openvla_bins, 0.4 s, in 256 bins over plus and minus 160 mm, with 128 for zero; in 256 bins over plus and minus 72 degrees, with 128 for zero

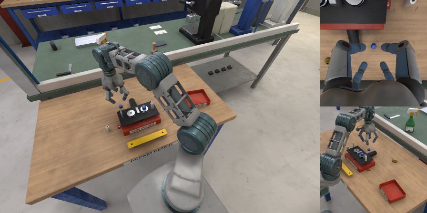R -243 -59 816, 0 64 77, -93 -28 23, 63, tips 0 -41 157, 41 0 157, 0 41 158, -41 0 157. Base. Camera 688, 0 -65 -76

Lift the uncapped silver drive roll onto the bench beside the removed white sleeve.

142 120 91 128 128 128 103 128 128 128 128 128 128 128 128 128 128 128 128 128 128 128
